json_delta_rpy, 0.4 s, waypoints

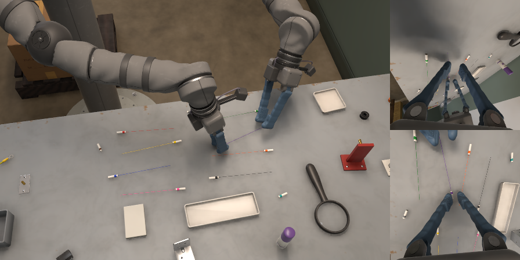R 707 57 28, 23 16 -96, 95 -23 19, 14. L 735 194 45, 26 -55 -79, 85 -26 46, 22. Camera 1058 -309 926, -41 32 -85, 62 78 0

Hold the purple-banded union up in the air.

{"right": {"position": {"x": -2.2, "y": 1.7, "z": -12.7}, "rotation": {"roll": -0.1, "pitch": 0.0, "yaw": 0.0}, "grip": 0.00}, "left": {"position": {"x": -2.5, "y": 0.6, "z": -13.2}, "rotation": {"roll": 0.3, "pitch": 0.4, "yaw": 0.0}}}
